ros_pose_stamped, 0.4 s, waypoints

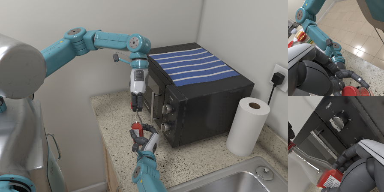R 452 100 1038, -23 97 -11, 97 23 -1, 38, tips 16 19 124, 20 72 125, 4 72 125. L 443 107 1153, 0 0 -100, 28 96 0, 2, tips 14 -42 124, 21 -61 126, 5 -58 125. Camera 210 -517 1672, 32 75 -58, 93 -37 3
right_pose: {position: {x: 0.4522, y: 0.1002, z: 1.0385}, orientation: {x: -0.465, y: -0.583, z: -0.410, w: 0.525}}
right_gripper: {position: 0.0383}
right_thumb: {thumb_x: 0.0156, thumb_y: 0.0190, thumb_z: 0.1241}
right_index: {index_x: 0.0198, index_y: 0.0723, index_z: 0.1253}
right_middle: {middle_x: 0.0037, middle_y: 0.0725, middle_z: 0.1250}
left_pose: {position: {x: 0.4435, y: 0.1067, z: 1.1525}, orientation: {x: -0.142, y: -0.990, z: -0.001, w: 0.002}}
left_gripper: {position: 0.0017}
left_thumb: {thumb_x: 0.0139, thumb_y: -0.0425, thumb_z: 0.1238}
left_index: {index_x: 0.0213, index_y: -0.0608, index_z: 0.1256}
left_middle: {middle_x: 0.0045, middle_y: -0.0576, middle_z: 0.1254}

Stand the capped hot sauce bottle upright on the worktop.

right_pose: {position: {x: 0.4522, y: 0.1002, z: 1.0385}, orientation: {x: -0.464, y: -0.582, z: -0.411, w: 0.526}}
right_gripper: {position: 0.0235}
right_thumb: {thumb_x: 0.0191, thumb_y: 0.0484, thumb_z: 0.1160}
right_index: {index_x: 0.0199, index_y: 0.0551, index_z: 0.1209}
right_middle: {middle_x: 0.0044, middle_y: 0.0623, middle_z: 0.1220}
left_pose: {position: {x: 0.4437, y: 0.1066, z: 1.1614}, orientation: {x: -0.141, y: -0.990, z: -0.001, w: 0.002}}
left_gripper: {position: 0.0052}
left_thumb: {thumb_x: 0.0153, thumb_y: -0.0357, thumb_z: 0.1248}
left_index: {index_x: 0.0213, index_y: -0.0556, index_z: 0.1257}
left_middle: {middle_x: 0.0045, middle_y: -0.0556, middle_z: 0.1254}
